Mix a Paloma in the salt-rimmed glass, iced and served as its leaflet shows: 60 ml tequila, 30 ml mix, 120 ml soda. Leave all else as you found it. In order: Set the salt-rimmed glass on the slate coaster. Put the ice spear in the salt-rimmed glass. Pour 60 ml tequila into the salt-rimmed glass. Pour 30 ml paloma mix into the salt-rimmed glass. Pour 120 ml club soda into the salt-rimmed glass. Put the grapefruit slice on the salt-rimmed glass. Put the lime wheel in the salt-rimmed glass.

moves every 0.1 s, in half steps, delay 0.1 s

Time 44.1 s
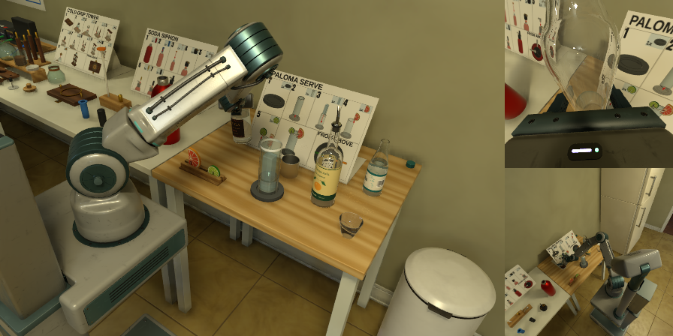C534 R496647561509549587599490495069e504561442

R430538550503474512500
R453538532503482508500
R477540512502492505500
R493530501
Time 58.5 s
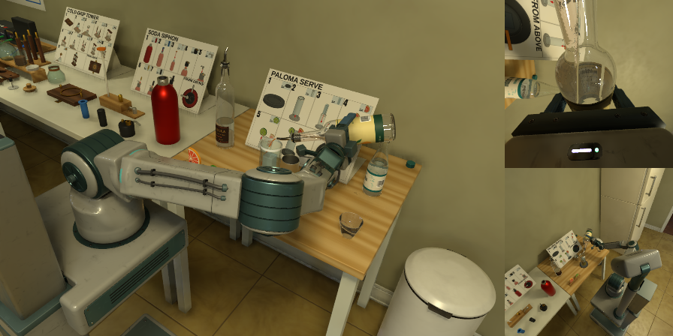C534 R580629488555490583477403503075e512596368

R505562498506500535500
R497560501506500535500
R491558500505500535500
R488554502505500535500
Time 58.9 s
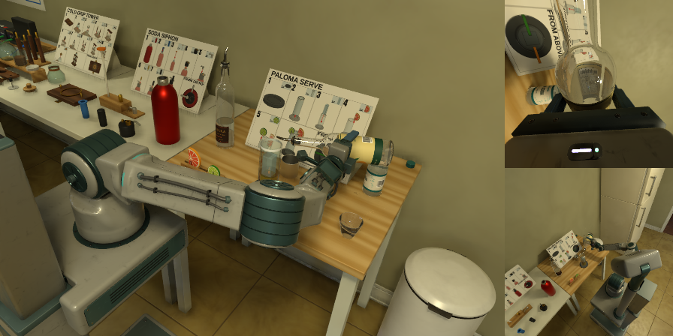C534 R581643488557501582504400498075e513603368

R489548500506500535500
R489542500506500535500
R488536502505500533500
R484526502504500530500
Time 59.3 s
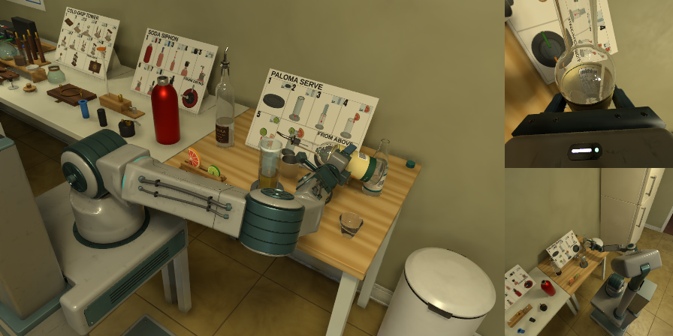C534 R578653488555513583531405494075e513607368

R481520503504500526500
R487508501503500514500
hold
R500498500500500500500
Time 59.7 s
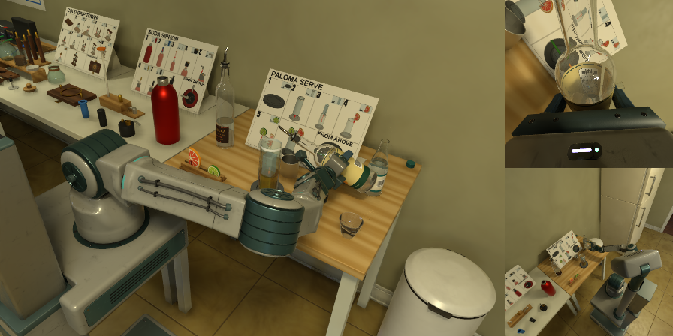C534 R576657489553519583545411492075e513607368

hold
R498498499500500500500
R496498500501498507500
R496502500504498517500
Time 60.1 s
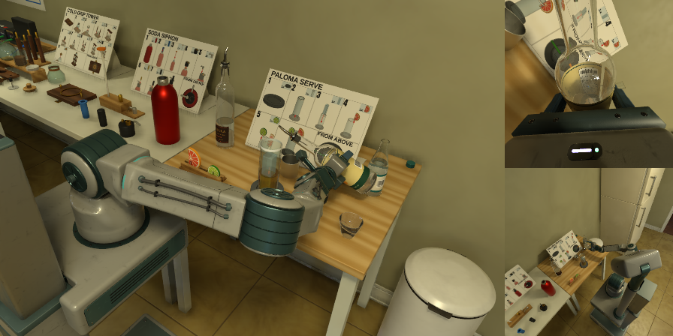C534 R575658489552520583547412492075e513607368

R495504502504498526500
R492506503504498532500
R490504502505496535500
R488504502505496535500
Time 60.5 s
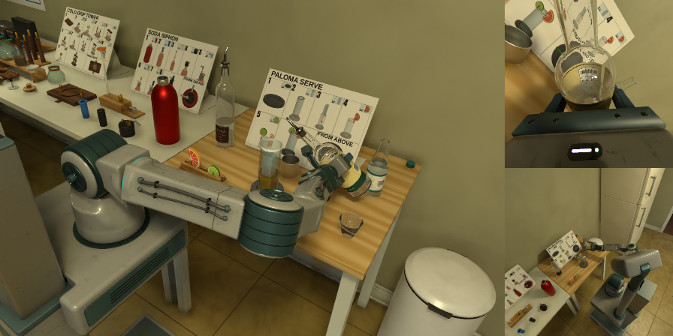C534 R574659489545528585565424490075e513607367

R488504502505496535500
R488504502504496537500
R488502502504498537500
R488500502505498535500
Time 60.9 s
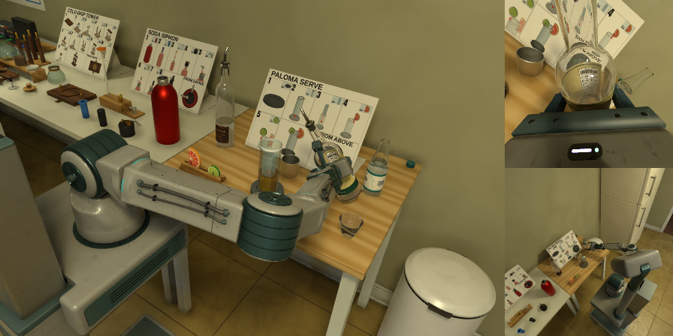C534 R572661490534536587584446490075e513608366

R486500503505496535500
R486500503504496537500
R488498502504496537500
R487496501505496535500
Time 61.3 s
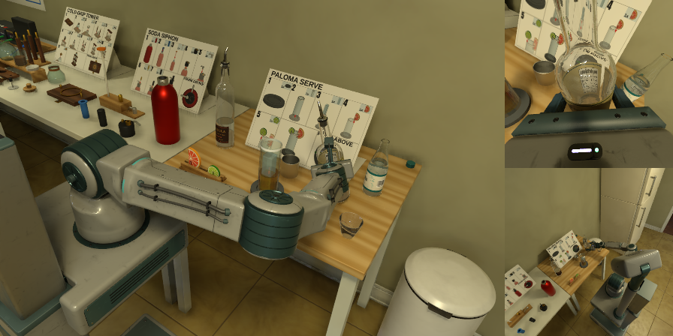C534 R569661490521541589595471491075e513608367

R487496499503498534500
R489498500502498531500
R491512500503498523500
R495526502503498512500
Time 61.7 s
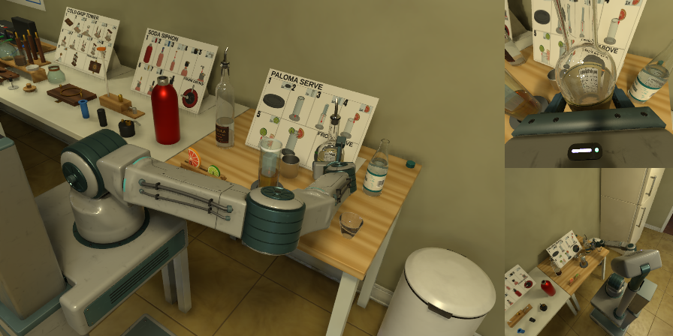C534 R567661491508543590600496493075e514607369

R497526501
R498520499499500502535
hold
hold
